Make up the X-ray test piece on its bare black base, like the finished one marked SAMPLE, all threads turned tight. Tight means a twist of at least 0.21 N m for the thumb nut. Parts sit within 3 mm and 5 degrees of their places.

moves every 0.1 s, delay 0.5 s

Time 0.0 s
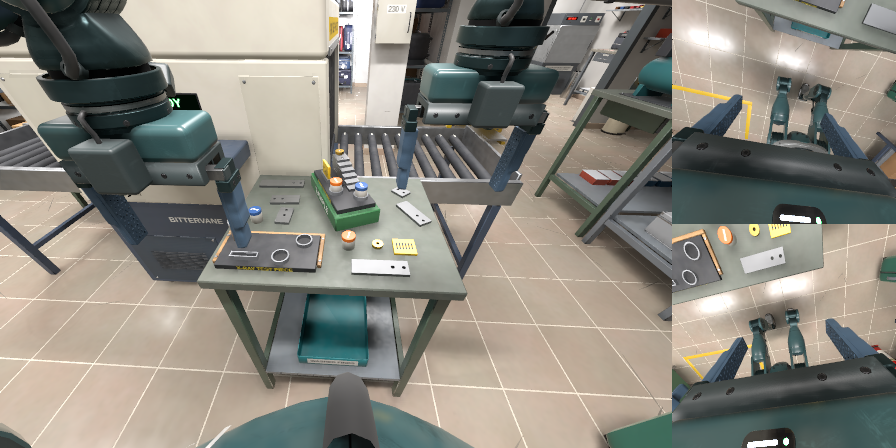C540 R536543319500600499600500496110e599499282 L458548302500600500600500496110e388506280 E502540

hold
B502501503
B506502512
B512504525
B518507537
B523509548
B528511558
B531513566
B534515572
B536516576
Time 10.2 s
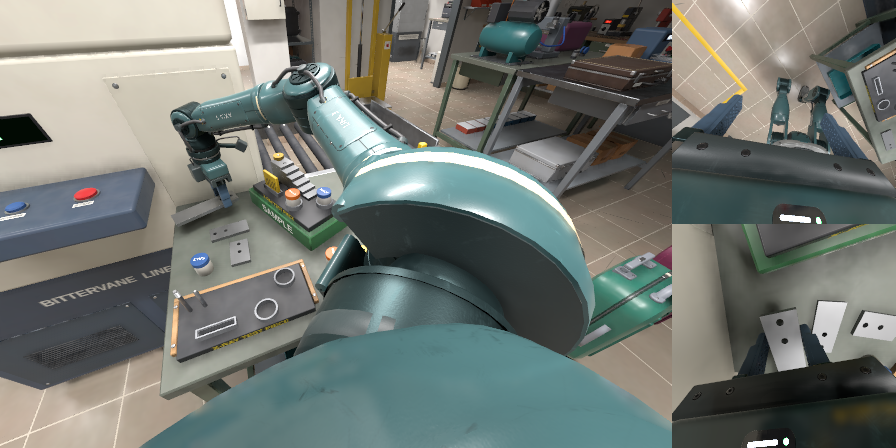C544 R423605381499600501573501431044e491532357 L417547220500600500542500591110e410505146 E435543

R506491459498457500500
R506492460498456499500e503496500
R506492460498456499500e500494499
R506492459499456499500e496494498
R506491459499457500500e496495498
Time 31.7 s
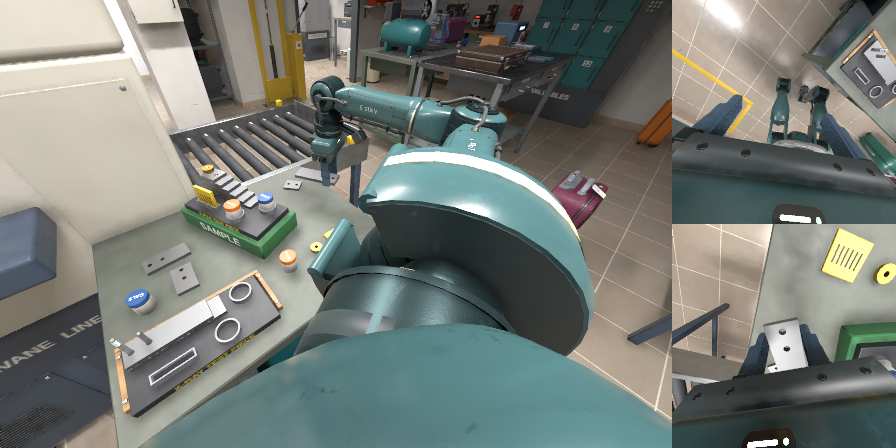C544 R495593394500600500468500405043e556545352 L417547220500600500542500591110e410505146 E435543

R471503460500455501500
R470503461499456501500
R470504461499456501500
R470504461499456501500
R471503461500456501500e472486507
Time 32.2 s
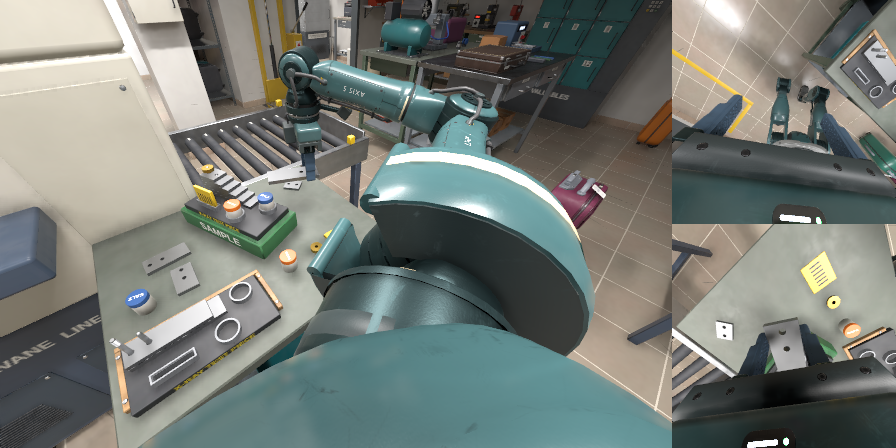C544 R482581377499600501535501406043e551542355 L417547220500600500542500591110e410505146 E435543

R471503461500456501500e469482506
R471503461499456500500e465485506
R471503461499456500500e461487504
R471503460499456500500e458487502
R471503461499456501500e457486499
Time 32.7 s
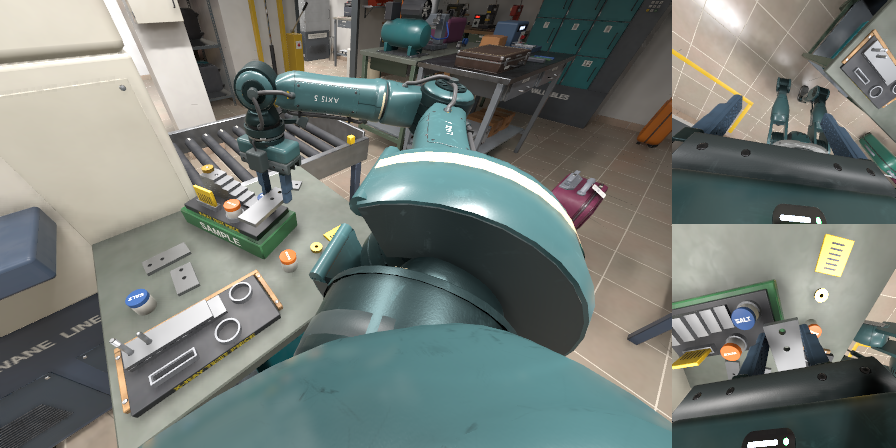C544 R466584356498600499593501462043e541537359 L417547220500600500542500591110e410505146 E435543

R471503461499456500500e455489497
R471503461499456500500e453491494
R471503461499456500500
R472503461499456500500
R472503461499456499500
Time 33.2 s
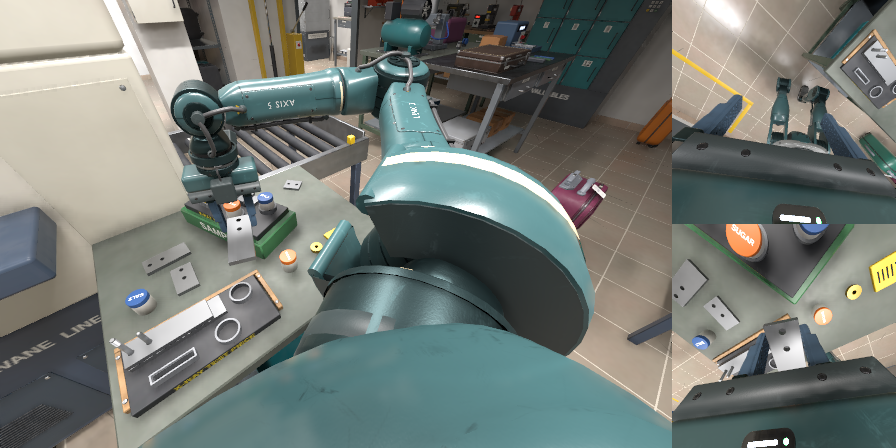C544 R451585336499600498591502541043e522529361 L417547220500600500542500591110e410505146 E435543

R472503461499456499500
R472503461499456500500e455498478
R472505462500456500500e456499475
R473508463500458500500e458503473
R478513470500466500500e467508477
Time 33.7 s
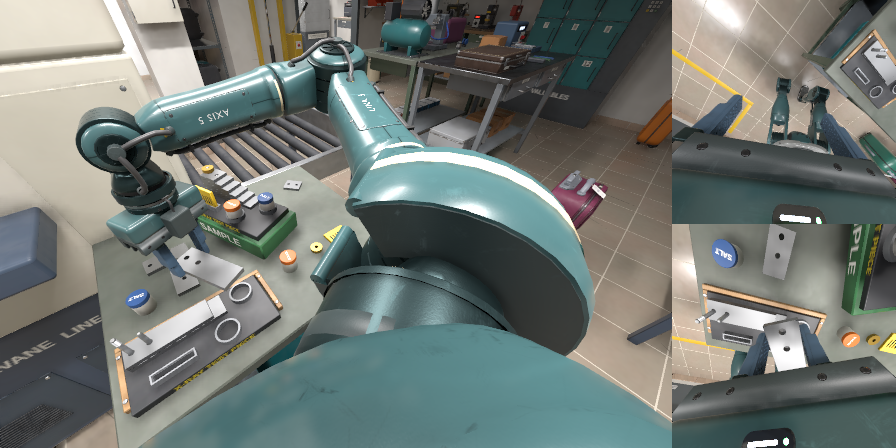C544 R436587315502600496533503594043e497525358 L417547220500600500542500591110e410505146 E435543

R485516480500476500500e477510483
R492511491500487500500e488507491
R498504497e496502497
R500500500e500500500
Re500500500
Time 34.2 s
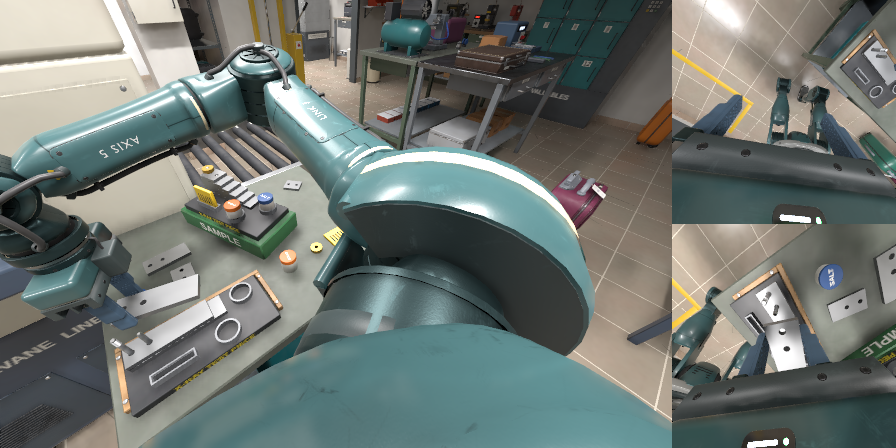C544 R421590295506600499455504589043e473526346 L417547220500600500542500591110e410505146 E435543

hold
hold
R500503501
R500506501
R500508501
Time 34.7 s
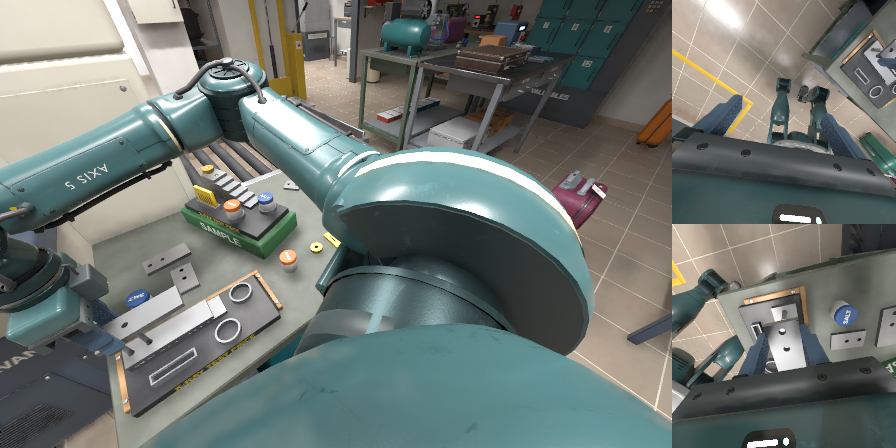C544 R417595289506600500436504577043e466528341 L417547220500600500542500591110e410505146 E435543

R500508500500500499500
hold
hold
hold
R499507500
R498516500
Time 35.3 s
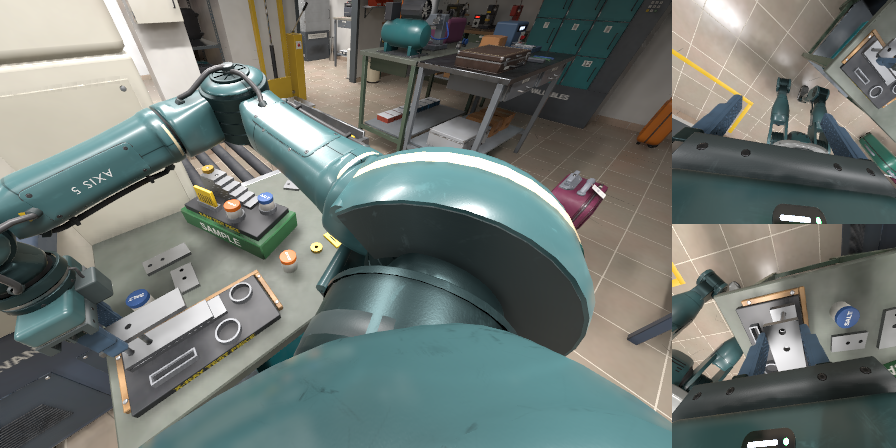C544 R417597289506600500436504577043e466530341 L417547220500600500542500591110e410505146 E435543

R499522500500500502500
R499522500500500504500
R500519500501500505500
R500515500501500504500
R500509499
R500503500
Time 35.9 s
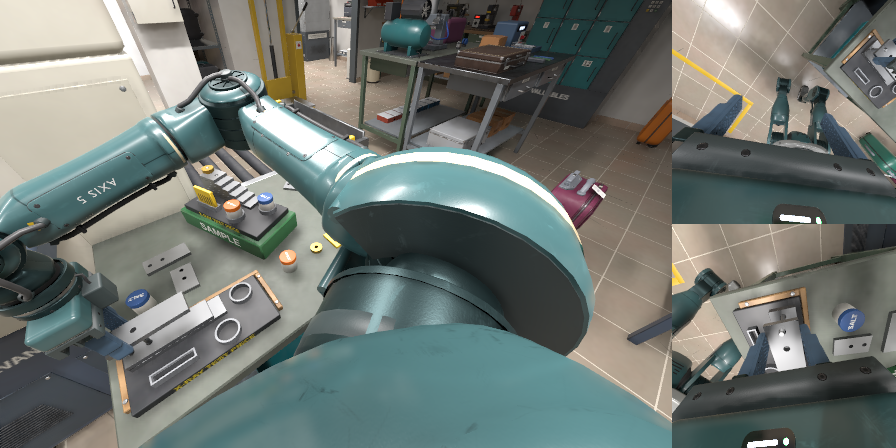C544 R417601290507600500436505577043e465532341 L417547220500600500542500591110e410505146 E435543

hold
hold
R500501500500500500513
hold
hold
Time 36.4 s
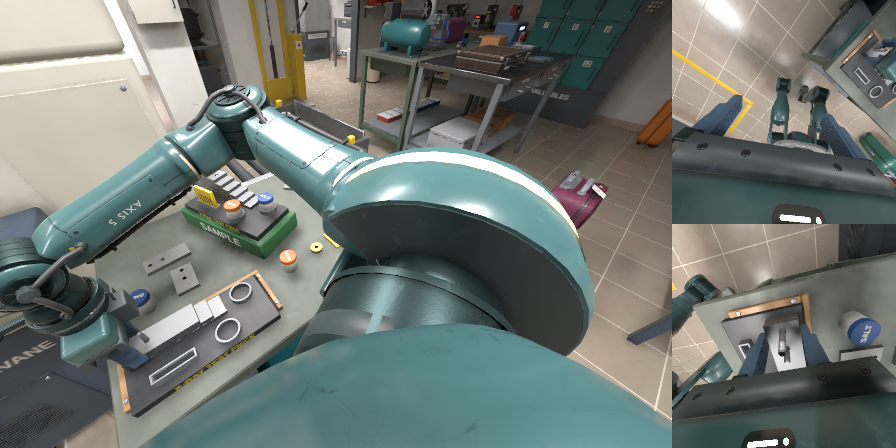C544 R417610289500600500436500577043e466536342 L417547220500600500542500591110e410505146 E435543

hold
hold
hold
R502484504500504500500
R505469510500511500503e511480507
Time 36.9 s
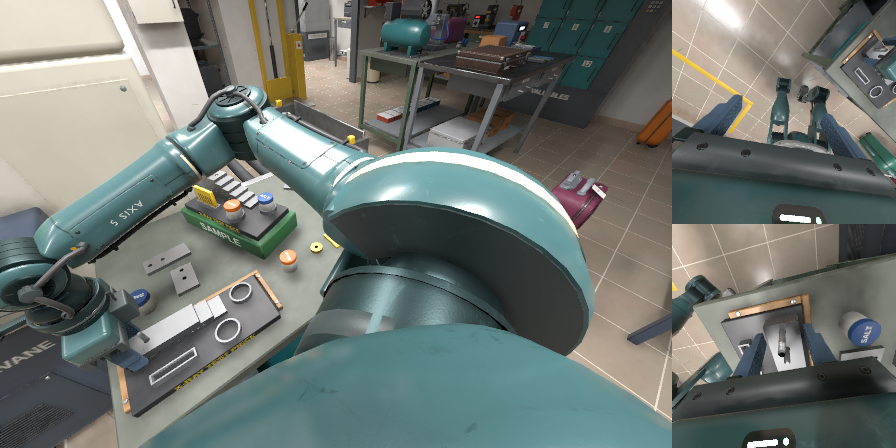C544 R417610289500600500436500577056e466536342 L417547220500600500542500591110e410505146 E435543

R510466522500525500500
R515474533500538500500
R517485539499544500500
R518493540499545500500
R516497540500546500500
R514497538500546500500e529497513
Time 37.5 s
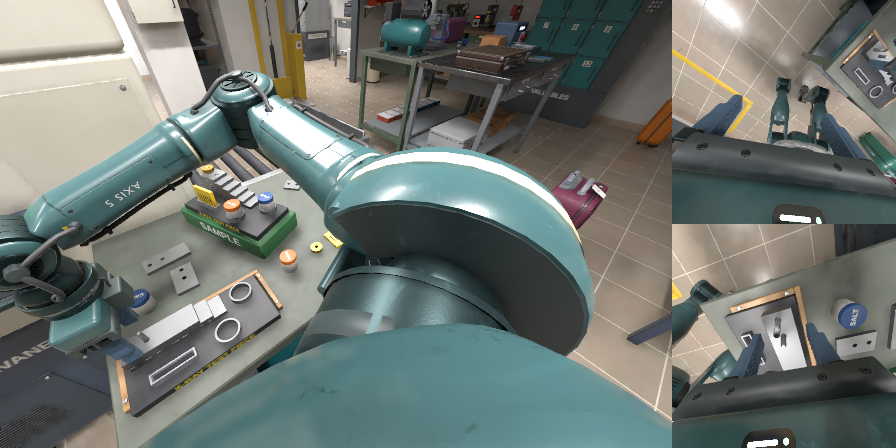C544 R418602292500600500445500584059e468532344 L417547220500600500542500591110e410505146 E435543

R509497535500545500500e523496509
R502497532500545500500
R494497529500546500500
R488497526500546500500
R481497522500545500500
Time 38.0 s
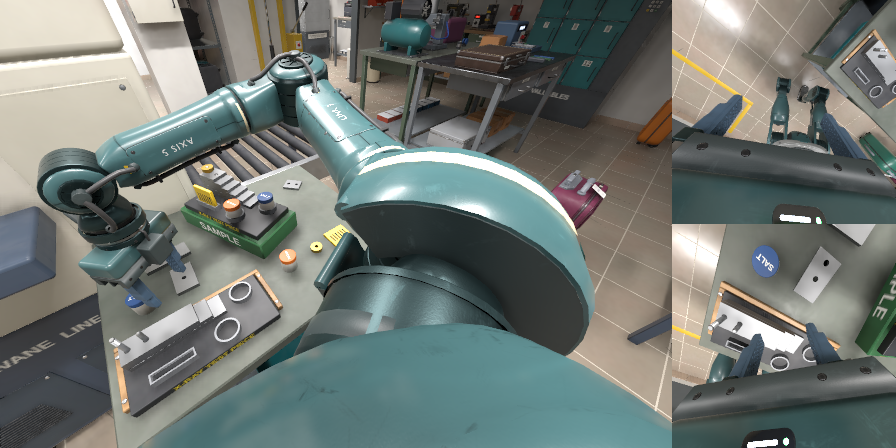C544 R427596313500600500523500597059e486529354 L417547220500600500542500591110e410505146 E435543

R475497518501545500500e484495493
R467496515501545500500
R462496513500546501500
R459497511500546501500
R459501510500545501500
